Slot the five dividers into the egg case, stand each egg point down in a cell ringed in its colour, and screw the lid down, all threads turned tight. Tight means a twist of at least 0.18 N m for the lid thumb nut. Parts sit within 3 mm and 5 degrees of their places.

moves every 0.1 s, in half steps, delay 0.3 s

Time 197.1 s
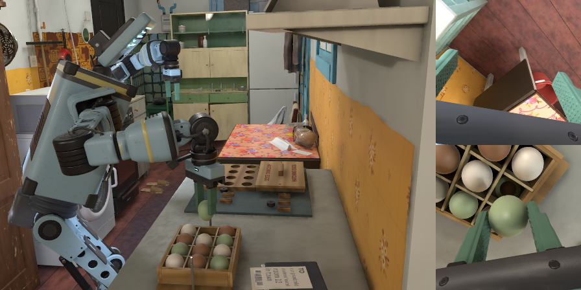C515 R491608497500600500439500580042e416562489 L449562706500600500458500591110e393528756

R500516502
R500532502
R500548500
R500554500
R500544500e498510500
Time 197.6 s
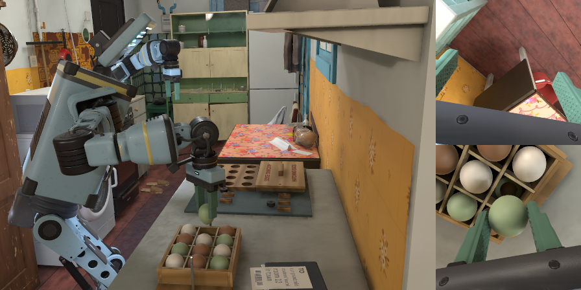C515 R492611497500600500440500580042e416562489 L449562706501600500458500591110e393527755

R498528500
R500514500
R500504500500500500512
hold
hold
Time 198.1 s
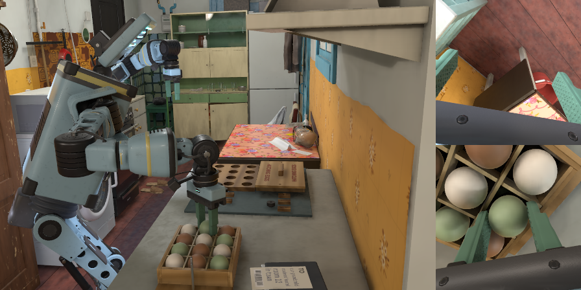C515 R491621497500600500440500580042e415564489 L449562706500600500458500591110e393528755

hold
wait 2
R500488500
R500470502
R507446513500498500500
R515432529500496500486
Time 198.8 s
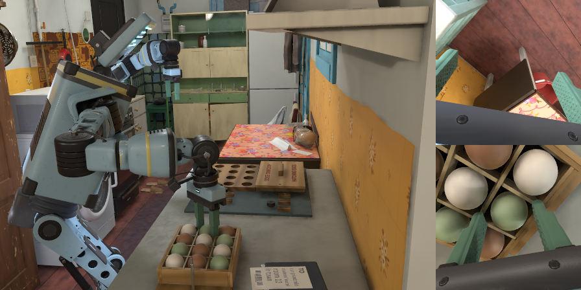C515 R491621497500600500440500580054e415563489 L449562706500600500458500591110e393527755

R530448557500490500500
R544474584500486500500e561494508
R551492595500482502500e576498513
R552498597500482502500
R552500597500484500500
